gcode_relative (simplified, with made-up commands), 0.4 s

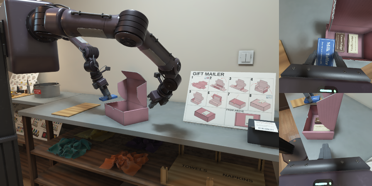R 528 -234 111, 5 74 -67, 100 -2 6, 0. L 462 99 120, 43 -4 -90, -9 -100 0, 57. Base. Camera -149 -1012 378, 60 78 -19, 79 -61 -2

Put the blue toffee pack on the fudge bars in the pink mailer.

T1 G91 G1 X0.2 Y-1.3 Z-0.4
T2 G91 G1 X18.3 Y-94.5 Z-11.1 A0.0 B0.0 C0.0 S47.3
